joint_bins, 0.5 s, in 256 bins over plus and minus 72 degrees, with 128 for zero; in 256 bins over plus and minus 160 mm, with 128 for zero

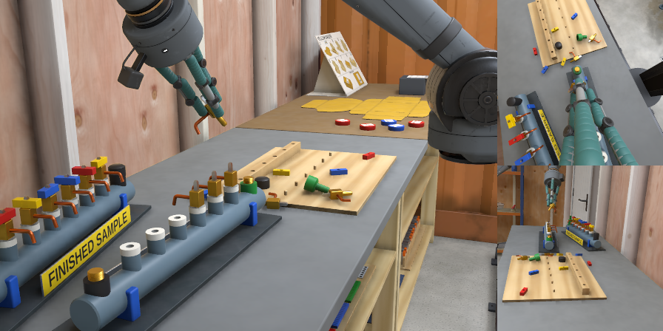R joints -21 6 39 65 -75 114 47, 612 -25 244, -8 -66 -75, -89 -29 35, 21. Torso joints 732. Base. Camera 179 806 397, 39 -88 -27, -92 -40 -2

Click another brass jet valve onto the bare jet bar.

120 127 134 112 124 144 158 1 128 128 128 128
